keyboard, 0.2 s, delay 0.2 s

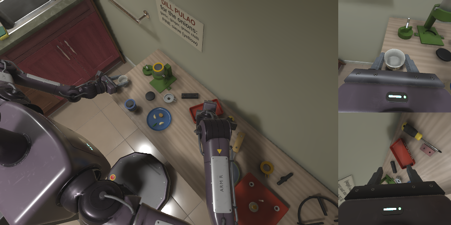R 82 752 314, 13 82 56, -19 57 -79, 68. L -377 915 605, 63 50 59, 69 0 -73, 56. Base. Camera 952, -10 92 39, 99 11 0

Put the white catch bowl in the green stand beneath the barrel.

L> d41 r12 s14 e2 x5
